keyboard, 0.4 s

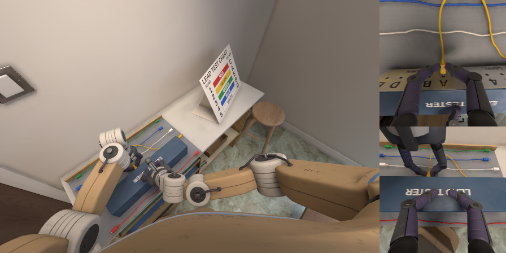R -166 629 242, -51 69 52, 71 0 70, 19, tips 0 -17 146, 0 18 146. L -254 673 267, 0 100 0, 69 0 72, 5, tips 0 12 145, 0 -10 145. Base. Camera 737, 0 81 59, 100 0 0

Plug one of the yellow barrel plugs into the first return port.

R> z3 thumb 0 -2 1 L> a2 w1 x5
